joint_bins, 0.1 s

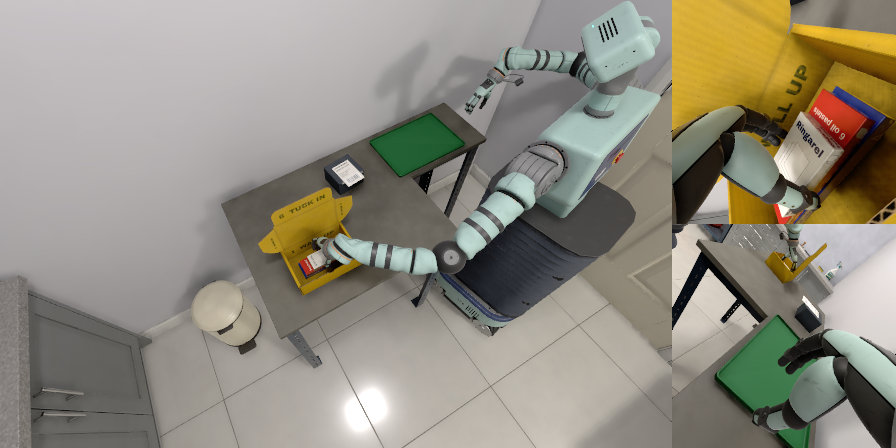R joints 48 60 -38 117 112 -71 -7, 428 -121 942, 2 14 -99, 17 98 14, 52, tips 12 7 104, 18 71 106, 4 71 105. L joints -1 66 24 61 100 -64 -43, 378 732 851, 6 30 -95, -98 20 0, 66, tips 13 0 105, 18 -78 106, 4 -79 106. Torso joints 236. Base. Camera -77 962 1852, 44 -29 -85, -65 -76 -7

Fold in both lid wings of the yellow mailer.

128 128 128 128 128 128 128 166 128 128 128 128 128 128 128 128 128 123 132 131 133 131 125 133 208 128 128 128 128 128 128 128 128 128 128 128 128 128
